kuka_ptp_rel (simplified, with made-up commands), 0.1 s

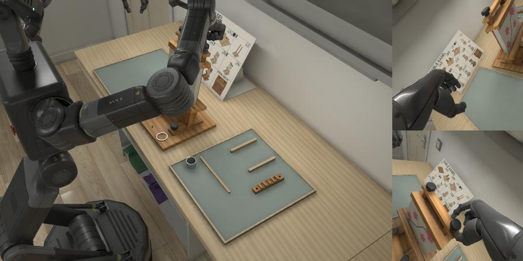R joints 117 33 -92 77 105 -70 18, 556 -105 1231, -7 9 -99, 86 52 -1, 13, tips 1 28 124, 30 67 125, 6 45 69, -10 42 62, -22 40 55. L joints 116 66 -91 90 103 -75 -4, 497 344 1191, 0 0 -100, -87 50 0, 37, tips 15 -21 124, 21 -73 125, 4 -73 125, -12 -73 122, -27 -75 109. Torso joints 327. Base. Camera -40 -1010 1887, 37 61 -70, 85 -53 0

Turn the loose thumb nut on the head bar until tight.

R: GRIP(21.8)
R: SET_thumb({thumb_x 4.4, thumb_y -0.3, thumb_z 0.1})
R: SET_index({index_x -3.7, index_y 0.4, index_z 0.1})
L: GRIP(37.1)
